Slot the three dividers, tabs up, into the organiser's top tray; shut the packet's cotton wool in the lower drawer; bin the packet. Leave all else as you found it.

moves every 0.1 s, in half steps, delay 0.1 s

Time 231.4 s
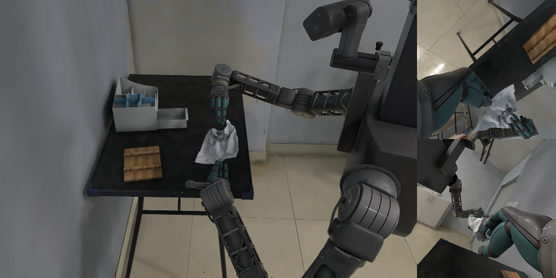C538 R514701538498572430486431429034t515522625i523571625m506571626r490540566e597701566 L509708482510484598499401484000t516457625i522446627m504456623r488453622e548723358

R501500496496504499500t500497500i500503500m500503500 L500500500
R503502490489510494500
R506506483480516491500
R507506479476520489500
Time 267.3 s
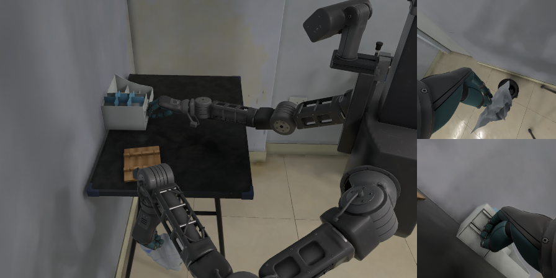C538 R443730587425563518435424497004t515537625i523555625m506557625r490540566e573702542 L463722421525591534553458574000t516455625i523445627m504456623r488453622e519684352

hold
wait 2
R518496501500502498500i502511502 L492504497497504505500
R542492498497504496500e580544553 L489510495491508509500
R549488493497504496500i500503500e590524576 L491514495489510510500
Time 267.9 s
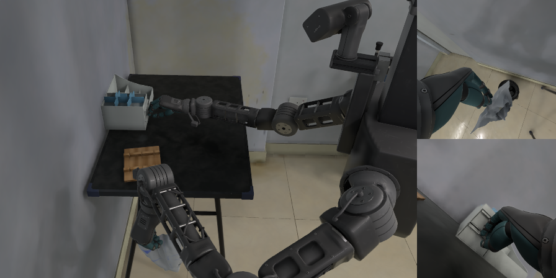C538 R445729588425564519435424498008t515537625i525563627m506557625r490540566e575705543 L462723421523592532555460574000t516455625i523445627m504456623r488453622e519684352

R539492492497502496500i499494499e565490575 L498512498493508507500
R525494490i499492498e545476560 L496508499495504507500
R516492482498498500500i499494499e530498526 L493502497495504505500
R516490486498498498500e521528491 L493504497495504505500
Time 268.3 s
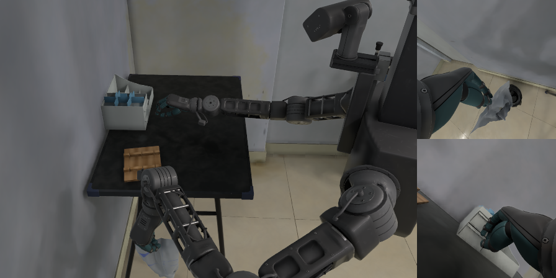C538 R452727587427565520433426499006t515537625i524560626m506557625r490540566e590705558 L461725420520594527560467573000t516455625i523445627m504456623r488453622e519684352

R522494497495502497500e519542475 L497506496497504505500
R525492503497504496500e517534479 L498506498497504505500
R521490503500504498500 L496506499497504505500
R518488499500502498500 L496506499497504505500
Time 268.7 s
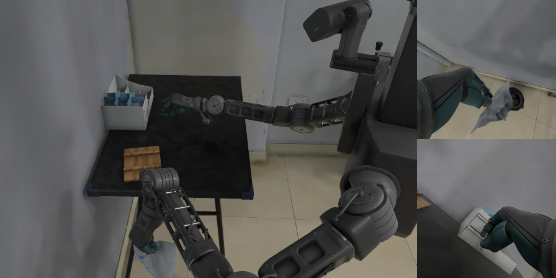C538 R457725585428567519432427501005t515537625i524557626m506557625r490540566e594711555 L460726419518596523564471572000t516455625i523445627m504456623r488453622e519684352

R518490497498502498500 L497506496494504503500
R527476492497502496500 L495510495491506507500
R547448487497504490500 L487518494486514514500
R564422485496508486500 L482528490481518519500
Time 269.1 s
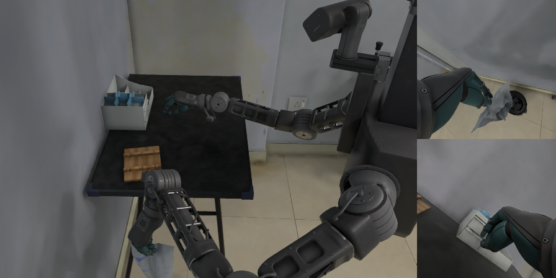C538 R461723585430569519431428503005t515537625i524557626m506557625r490540566e597716552 L459727419515597518567476571000t516455625i523445627m504456623r488453622e519684352

R573414485494510485500 L482536488479520521500
R569412486494508487500 L484550490482522519500
R561406485494506489500 L485572492486526516500
R552402484494506489500 L485592492492526511500
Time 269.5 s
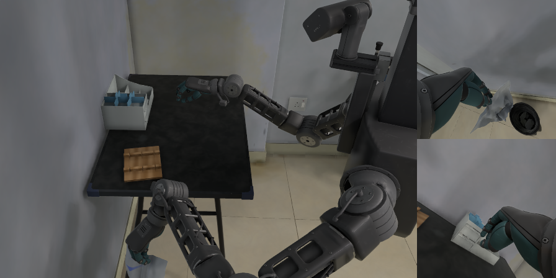C538 R477704581439576520424436510005t515537625i524557626m506557625r490540566e602722548 L455737416502600503580497560000t516455625i523445627m504456623r488453622e520685351

R542396486495504491500 L489604494495526509500
R534394487497504494500 L491606493497526507500e513522494
R533394487497504496500 L491606495499526504500e512522498
R529404490495504497500 L489604495499524504500e511526505
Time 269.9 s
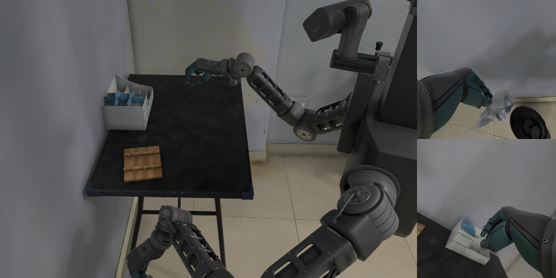C538 R486682578443580520421440515005t515537625i524557626m506557625r490540566e600718552 L452758414497600498590504544000t516455625i523445627m504456623r488453622e523691349

R523420491495502497500 L491606495499524504500e511530508
R515446494 L491604495499524506500e510530513
R508474497500500498500 L491604495499524504500
L493596495501522504500
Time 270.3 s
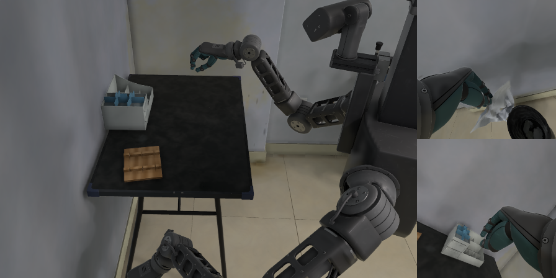C538 R490668577445581519420442518005t515537625i524557626m506557625r490540566e594711556 L450777413494600498595506530000t516455625i523445627m504456623r488453622e525696351

L493576497501518504500
L495550497500512502500
L498524498500506502500
hold
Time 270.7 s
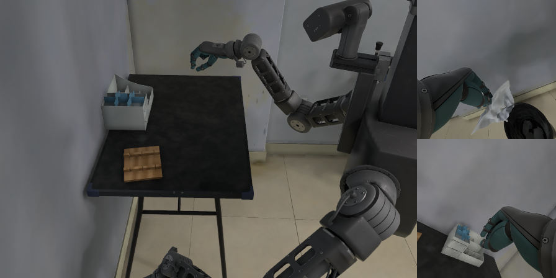C538 R490667576445582519420443518005t515537625i524557626m506557625r490540566e594710556 L449794413492600499598508517000t516455625i523445627m504456623r488453622e527702355

L500500500
hold
hold
R500502500 L500502500
R500510500e497510496 L500508500e496506501
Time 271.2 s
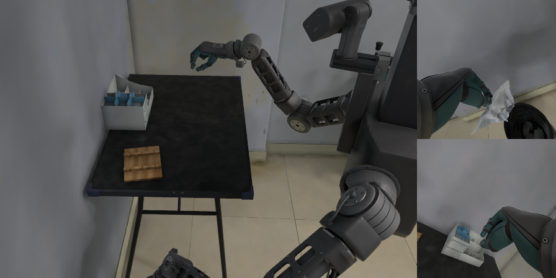C538 R490667576445582519420443518005t515537625i524557626m506557625r490540566e594710556 L449795413491600499598509517000t516455625i523445627m504456623r488453622e527703355

R500522500e498522498 L500520500e496518501
R500534500e498534500 L500532500e498532498
R500542500e500542500 L500544500e500542500
R500552500e504548497 L500552500e501548504
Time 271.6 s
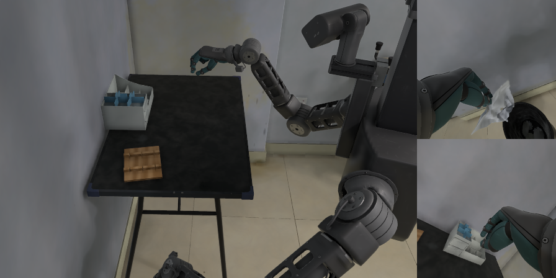C538 R490673576445582519420443518005t515537625i524557626m506557625r490540566e594714556 L448800412491600499598509517000t516455625i523445627m504456623r488453622e527706355

R500552500e504548497 L500552500e501548504
R500548500e502546500 L500548500e500546502
R500544500e500544500 L500546500e500544500
R500544500e500544500 L500544500e500544500
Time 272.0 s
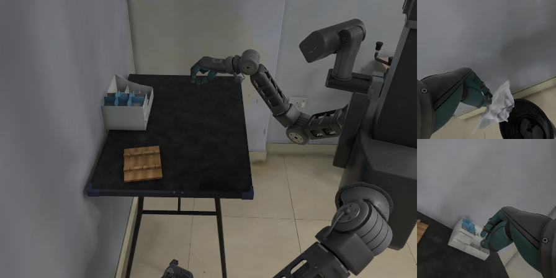C538 R490684576445582519420443518005t515537625i524557626m506557625r490540566e594724555 L449811412491600499598509517000t516455625i523445627m504456623r488453622e527716356

R500542500e500544500 L500542500e500544500
R500540500e498542500 L500540500e500542498
R500540500e498542500 L500542500e500542500
R500542500e500542500 L500542500e500542500
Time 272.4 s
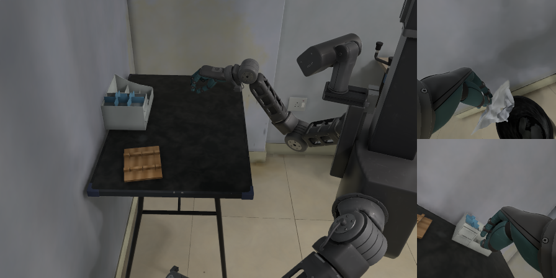C538 R490691576445582519420443518005t515537625i524557626m506557625r490540566e594734555 L449819413491600499598509517000t516455625i523445627m504456623r488453622e527725356

R500544500e500542500 L500544500e500544500
R500542500e500542500 L500542500e500544500
R500542500e500542500 L500542500e500542500
R500540500e498540500 L500538500e500540498
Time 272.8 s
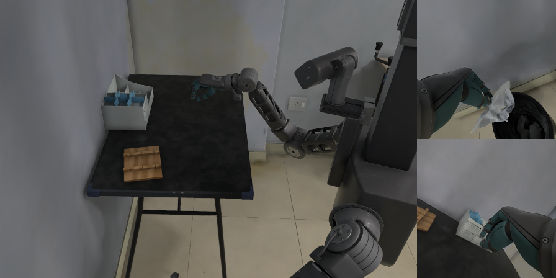C538 R490702576445582519420443518005t515537625i524557626m506557625r490540566e594743555 L449829413491600499598509517000t516455625i523445627m504456623r488453622e527734356

R500544500e500542500 L500542500e500542500
R500540500e498542500 L500540500e500542500
R500538500e498540500 L500540500e500540498
R500530500e494536503 L500530500e499536494
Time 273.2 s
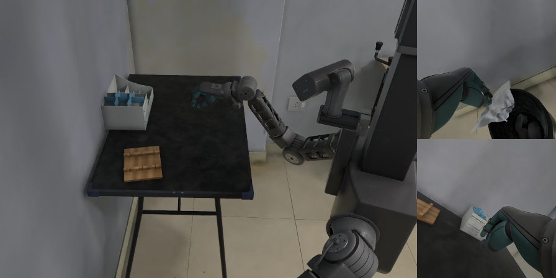C538 R490710576445582519420443518005t515537625i524557626m506557625r490540566e594751555 L449837413491600499598509517000t516455625i523445627m504456623r488453622e527743356

R500520500e494524503 L500520500e499526494
hold
hold
hold
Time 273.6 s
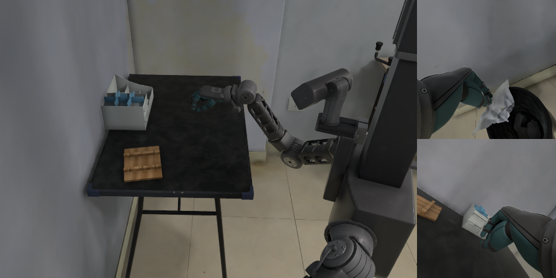C538 R490713576445582519420442518005t515537625i524557626m506557625r490540566e593757556 L449840413491600499598509517000t516455625i523445627m504456623r488453622e527748355

hold
hold
hold
hold
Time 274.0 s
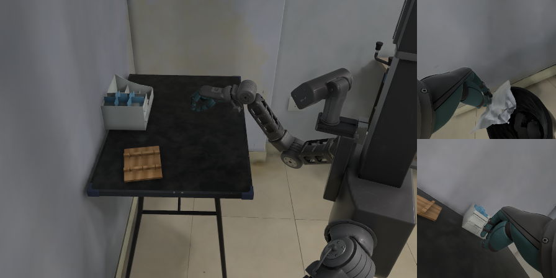C538 R490714576445582519420443518005t515537625i524557626m506557625r490540566e593757556 L449841413491600499598509517000t516455625i523445627m504456623r488453622e527748355

hold
hold
hold
hold
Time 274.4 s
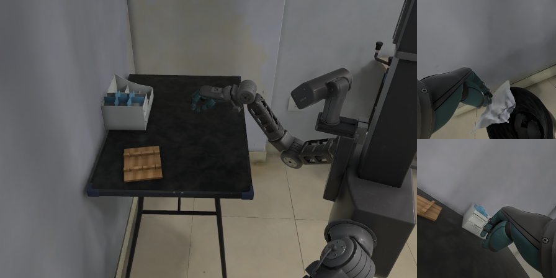C538 R490714576445582519420443518005t515537625i524557626m506557625r490540566e593757556 L448841412491600499598509516000t516455625i523444627m504456623r488453622e527748355

hold
L498530502500502498500
L498562502500504498500
L499586504500504498500
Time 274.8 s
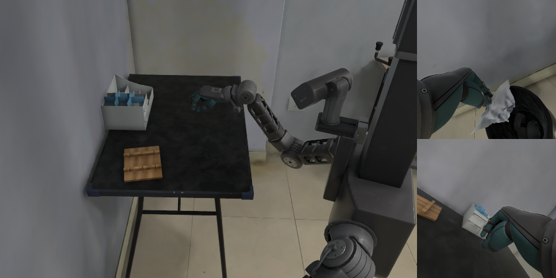C538 R490714576445582519420443518005t515537625i524557626m506557625r490540566e593757556 L448845413492600499598508516000t516455624i523444627m504456623r488453622e527749356

L499592506500504498500
L499594506500504500500
L497592505500504500500
L498582502500504500500
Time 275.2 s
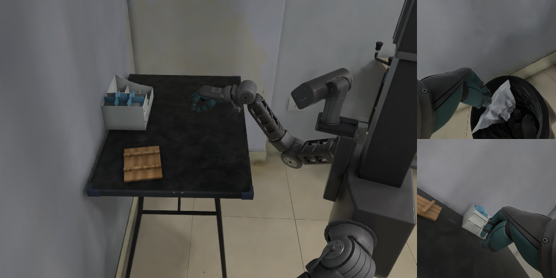C538 R490714576445582519420443518005t515537625i524557626m506557625r490540566e593757556 L448864414493600499599507513000t516455624i523444627m504456623r488453622e529758369

L498564502500504498500
L500536500
hold
L497500494
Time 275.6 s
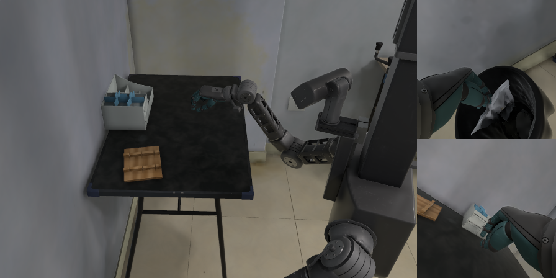C538 R490714577445582519420443518005t515537625i524557626m506557625r490540566e593757556 L448875415494600500599506510000t516455624i523444627m504456623r488453622e531765385

hold
hold
hold
L500500502
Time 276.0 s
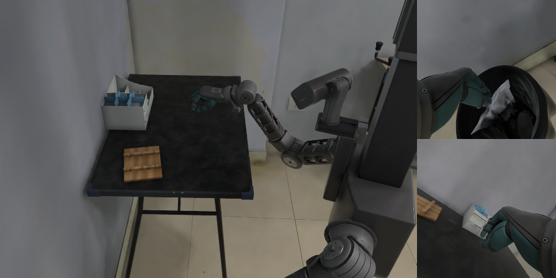C538 R490714576445582519420443518005t515537625i524557626m506557625r490540566e593757556 L447875414494600499599506510000t516455624i523445627m504456623r488453622e531765385

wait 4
R500500500
hold
hold
hold
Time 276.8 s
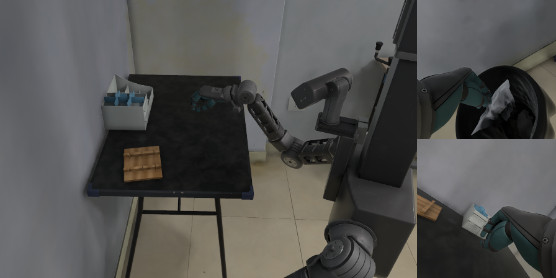C538 R490714576445582519420443518005t515537625i524557626m506557625r490540566e593757556 L447875414494600499599506511000t516455624i523445627m504456623r488453622e531765385

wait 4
Lt505463478i496527487m501506496r499498500
Lt502486492i497510495m500493501r499489501
Lt499512499i498490499m499477504r500484500
Lt498521500i498487498m499476502r500482501
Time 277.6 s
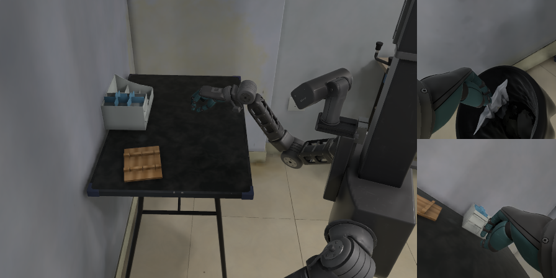C538 R490714576445582519420443518005t515537625i524557626m506557625r490540566e593757556 L447875414494600499599506511000t517454624i523443627m505454623r487449622e531765385

Lt498526501i499487498m499476502r501490499
Lt499516501m500488499r500493499
Lt500505500i500498500m500498500
Lt500499500m500502500
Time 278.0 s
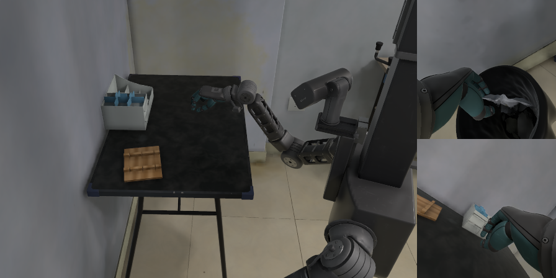C538 R490714576445582519420443518005t515537625i524557626m506557625r490540566e593757556 L447875414494600499599506510034t515477624i521429625m504428625r487432621e531765385

hold
Li500501500
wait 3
L500474500e488484459
L502446502e481470422
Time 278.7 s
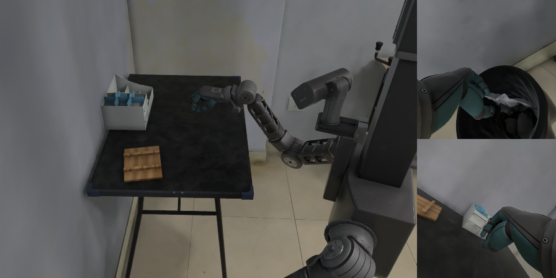C538 R490714576445582519420443518005t515537625i524557626m506557625r490540566e593757556 L447875414494600499599506510030t515476624i521430625m504430625r487430621e531765385

L508420497500500502500e481458400
L514408496
L522402499498500502500
L527402504500500502500
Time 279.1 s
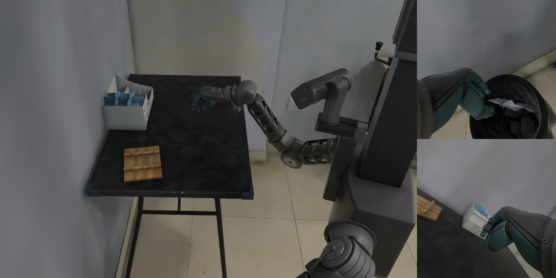C538 R490714576445582519420443518005t515537625i524557626m506557625r490540566e593757556 L449860414492600499599508511030t515476624i521430625m504430625r487430621e528757367

L525404506500500502500
L523408503500500502500e498454444
L518424501
L514444500
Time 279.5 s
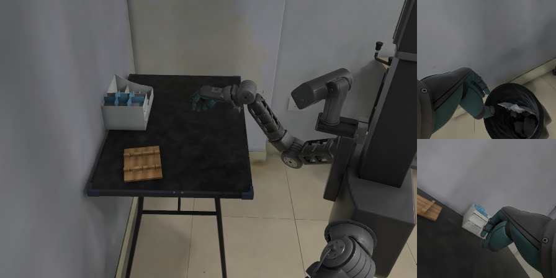C538 R490714576445582519420443518005t515537625i524557626m506557625r490540566e593757556 L454840414490600499599510511030t515476624i521430625m504430625r487430621e528748352

L508470501500502500500
hold
L500500502500500500500
hold
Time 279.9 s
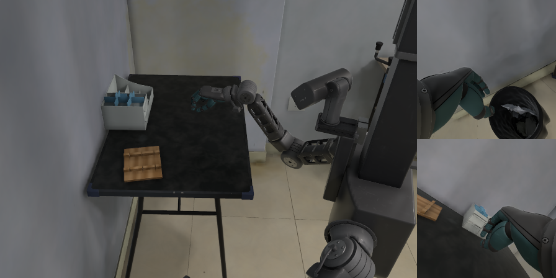C538 R490714576445582519420443518005t515537625i524557626m506557625r490540566e593757556 L456832414490599499599510510030t515476624i521430625m504430625r487430621e529744348

R502496500t500494500i500505500m500506500 L502498500
R518480495499500494500t500485500i500515500m500515500 L519484493500500502500
R535460491496502488500 L541466488499500506500
R551442487496502484500 L560450483499500508500
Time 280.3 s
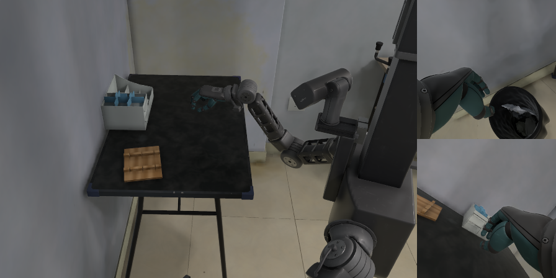C538 R492712576447583519419444518017t515531625i524563626m506563625r490540566e593756556 L457831414490599499599511511030t515476624i521430625m504430625r487430621e529744347

R557436486495502482500 L570442482499500510500
R551442487498500484500 L574438479499500510500
R537456489498500488500 L576438481499500510500e525460452
R521476495499500492500 L574438481497500508500
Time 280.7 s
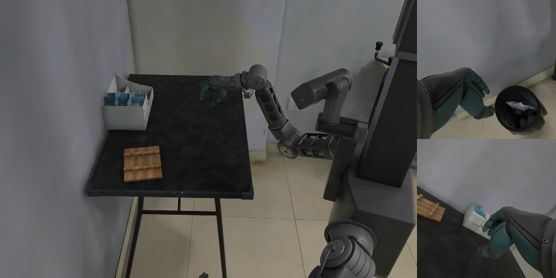C538 R503700573456588517414453520035t515522625i524572626m506572625r490540566e589747561 L471819410482598498598518510030t515476624i521430625m504430625r487430621e535738336

L570440482497500508500
R500500500 L560452483499500506500
L545464487501500506500
L523482493
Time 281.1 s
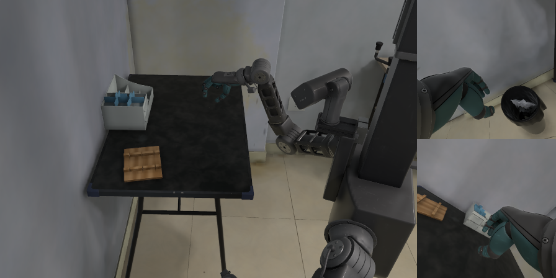C538 R505697572459590516412456520035t515522625i524572626m506572625r490540566e588744563 L485807406476597497597524510030t515476624i521430625m504430625r487430621e540730327

hold
L498500502
hold
hold
